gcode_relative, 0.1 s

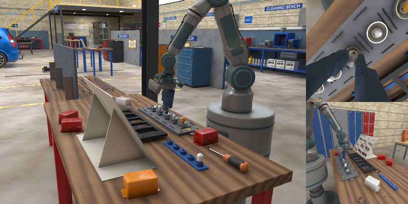R 345 -192 928, 3 0 -100, 90 44 3, 19. Base. Camera 1073 883 1301, -50 -83 -25, -86 51 1

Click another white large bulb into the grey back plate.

G91 G1 X-0.6 Y0.6 Z-2.2 A0.0 B0.0 C0.0 S10.0
